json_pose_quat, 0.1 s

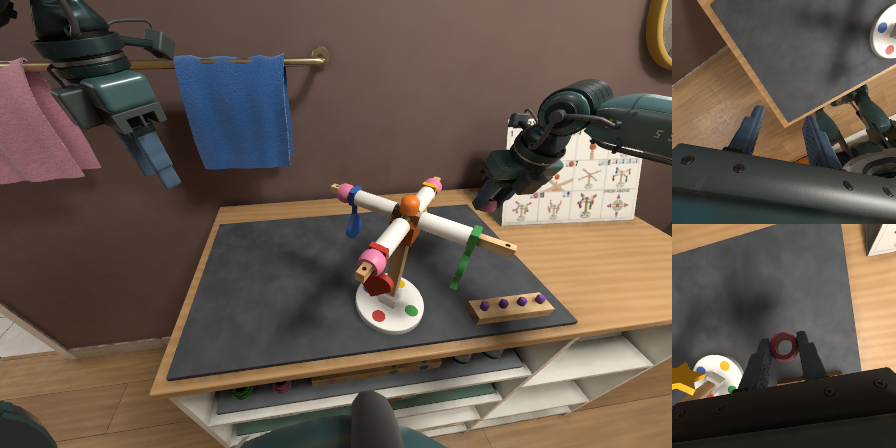R 583 -247 1032, 31 10 -95, 26 -97 -1, 31. L 402 290 1160, 8 -4 -100, -50 -87 -1, 48. Base. Head 7 39. Camera 114 10 1324, 77 9 -63, 12 -99 0
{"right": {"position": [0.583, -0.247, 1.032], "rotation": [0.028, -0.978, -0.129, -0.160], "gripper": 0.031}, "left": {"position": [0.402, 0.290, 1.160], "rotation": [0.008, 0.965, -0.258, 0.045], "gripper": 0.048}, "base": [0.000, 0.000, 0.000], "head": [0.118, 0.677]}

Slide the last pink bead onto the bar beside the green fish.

{"right": {"position": [0.556, -0.263, 1.055], "rotation": [0.003, -0.996, 0.002, -0.085], "gripper": 0.000}, "left": {"position": [0.402, 0.290, 1.161]}, "head": [0.116, 0.677]}
